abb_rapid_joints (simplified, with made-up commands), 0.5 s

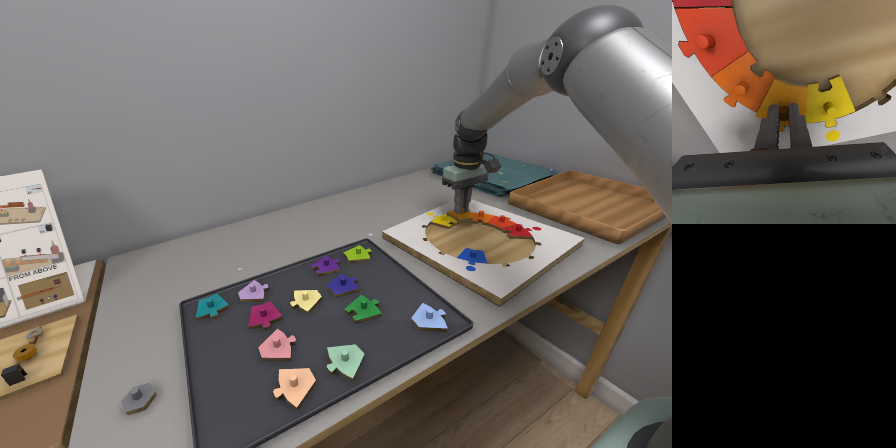R joints 29 58 1 62 -1 60 -23, 631 -323 45, 1 0 -100, 9 100 0, 11. Torso joints 495. Base. Camera 95 323 437, 79 -39 -47, -47 -88 -7
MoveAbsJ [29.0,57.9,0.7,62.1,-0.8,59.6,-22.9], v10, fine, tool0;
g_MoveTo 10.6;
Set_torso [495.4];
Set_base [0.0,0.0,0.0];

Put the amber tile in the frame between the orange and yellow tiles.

MoveAbsJ [28.9,58.6,0.7,62.3,-0.8,58.7,-22.8], v20, fine, tool0;
g_MoveTo 0.0;
